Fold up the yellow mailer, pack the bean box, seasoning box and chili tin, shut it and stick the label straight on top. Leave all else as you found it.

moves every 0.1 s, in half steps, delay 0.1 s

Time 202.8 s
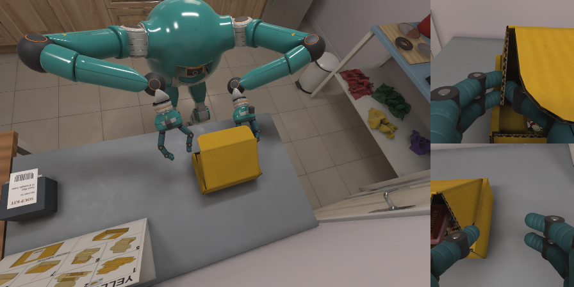C564 R493663316538569439410511457046t500467646i512531646m488531647e397615363 L562674332529531409405501470000t500508645i512494646m488494646e606618404

R512448500522460530500
R531448509504450539500
R543450513493444543500e559476475
R549456512489440543500e570484468
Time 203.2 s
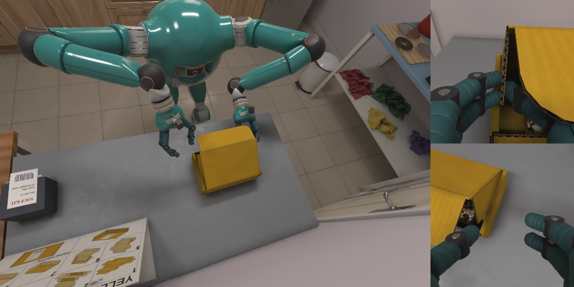C564 R498651317535583456430492429046t500467646i512531646m488531647e405610361 L562674332529531409405502470000t500508645i512494646m488494646e606618404

R557466509489440543500
R568478505487442545500
R576486504487442543500
R580492504487442543500
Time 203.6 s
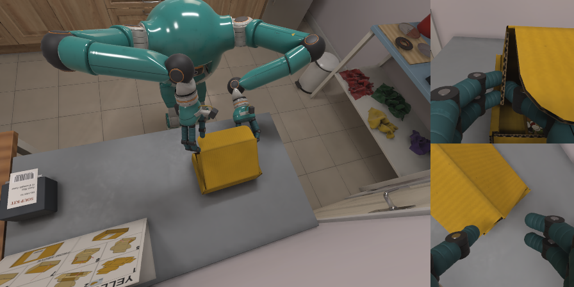C564 R515645320523590462482466408046t500467646i512531646m488531647e425605355 L562674332529531409405502470000t500508645i512494646m488494646e606618404

R584496505488446539500
R592502510491454533500
R599510517492466525500e612494507
R604518522493476517500e611498515
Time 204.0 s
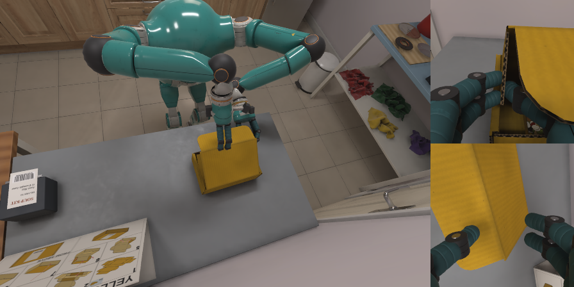C564 R535647323514591462519460410046t500467646i512531646m488531647e450603355 L562674332529531409405502470000t500508645i512494646m488494646e606618404

R596524523496484512500
R574528516497490506500
R549528508498494502500
R526520504
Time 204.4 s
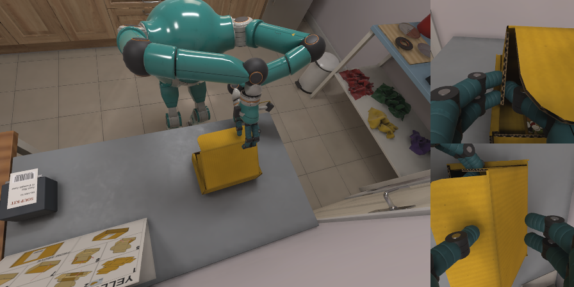C564 R549652326512592461527460413046t500468645i512531646m488531647e468606358 L562675332529531409405502470000t500508645i512494646m488494646e606618404

R512514502
hold
Lm500519491
Rt500499500
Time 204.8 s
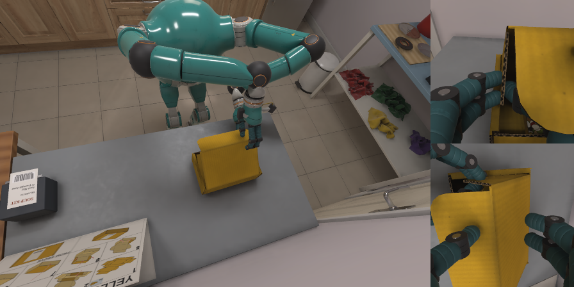C564 R551653327512591461527460413046t500468645i512531646m488531647e469607358 L562675332529531409405502470000t500509645i512492647m488492647e606619404

hold
Lt500486493i500513494m500512495
Lt500497499i500502499m500502499
Lt500501500i500499500m500499500
Lt500502500i500498500m500498500
Lt500503500i500497500m500497500
Rt500498501 Lt500506500i500493500m500494500
Lt500507500i500493500m500493500
Lt500505500
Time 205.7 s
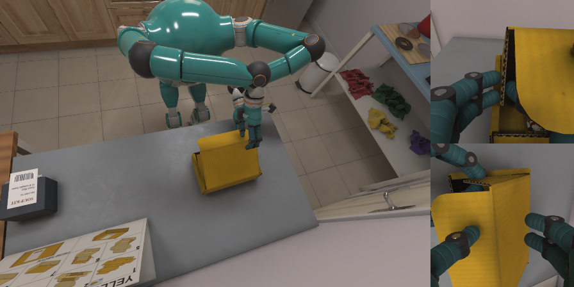C564 R551653327512591461527460413046t500467646i512531646m488531647e469607357 L562674332529531409405501470011t500515645i512487647m488487647e606619404

hold
hold
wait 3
Rt500499500
L499500504
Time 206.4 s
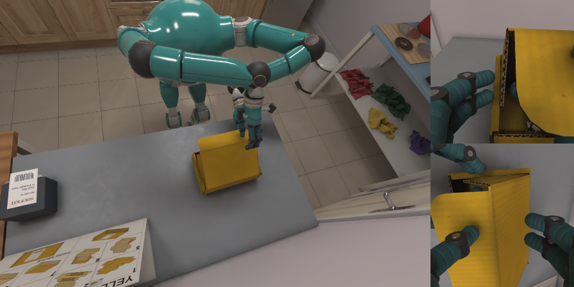C564 R551653326512591461527460413047t500467646i512531646m488531647e469607357 L562675332529531409405502470016t500517645i512484647m488484647e606619404

L498496512e499490504
L497492520500502500500e501488508
L494492525e501492506
L500494524502502502500e508494513
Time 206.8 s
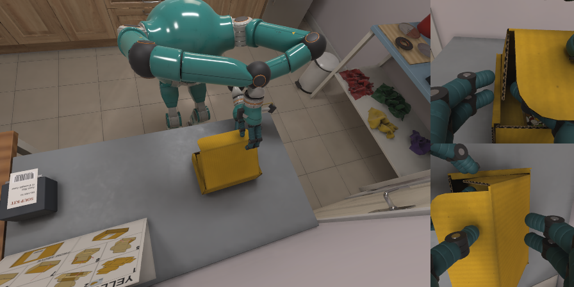C564 R551653326512591461527460413047t500467646i512531646m488531647e469607357 L561673337528531409404501471016t500517645i512484647m488484647e606617405

L517494519505502505500
L540492514515506508500
L560484515530512515500
L564472516539514522500
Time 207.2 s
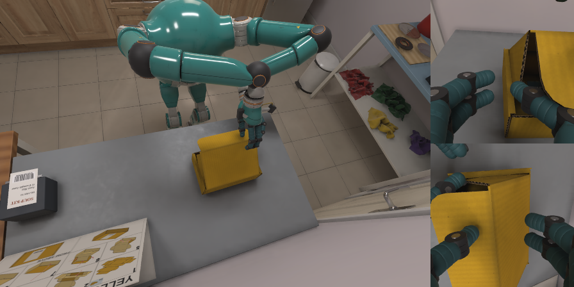C564 R551653326512591461527460413047t500467646i512531646m488531647e469607357 L571671341519548414403497477016t500517645i512484647m488484647e617615421

Rt500501500 L547464509541514525500
L530464501539512524500
L528468488541514525500e515508535
L534476465540516530500e512524500
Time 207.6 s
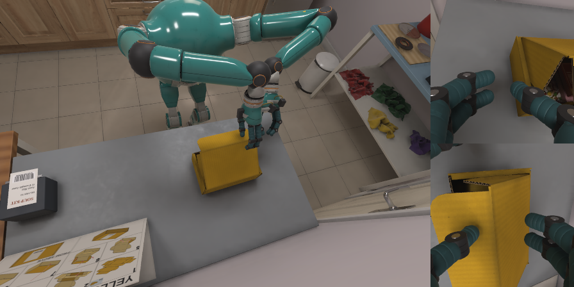C564 R551653327512591461527460413047t500467646i512531646m488531647e469607357 L578664340499573431403483484016t500517645i512484647m488484647e624614439

L539486443537518534500e505530468
L536498427529520535500e495532443
L533508416521518534500e485528429
R500502498 L526516413515514533500
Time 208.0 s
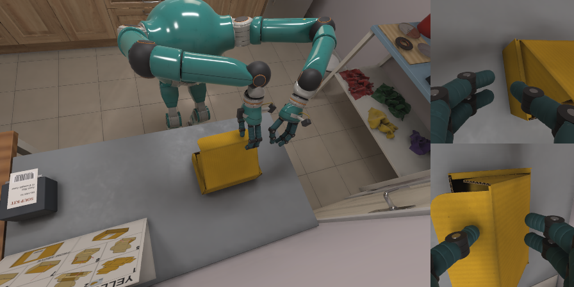C564 R551653327512591461527460413047t500467646i512531646m488531647e469607357 L584664326473581448408463490016t500517645i512484647m488484647e623620427

R500504498504500501500 L510524410513514532500
R500508498508500503500 L494532410511512532500
R500514500508500503500 L479538416507510531500
R500516500506500503500 L470540422504508529500
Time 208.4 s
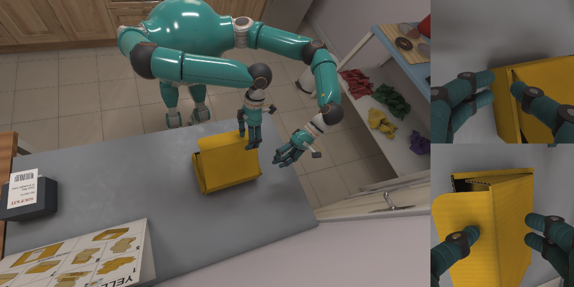C564 R551655327510594466528465411046t500468645i512531646m488531647e470608357 L582671305446574459421439495016t500517645i512484647m488484647e613631406

R500518500506500501500 L464540434504506525500
R500520498504500501500 L457542449505504519500
R500520498502500500500 L455540465506502515500
R500520498 L454536481506500511500
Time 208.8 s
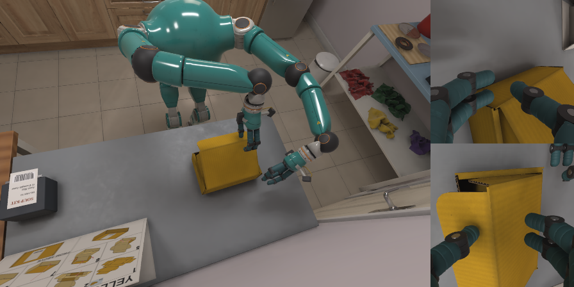C564 R550659327510595469528468410047t500467646i512531646m488531647e471610356 L572679296435567465430429495016t500517645i512484647m488484647e600642391

R501516496 L457530489507500507500
L462524494505500505500
L472516496506500503500
L484510498
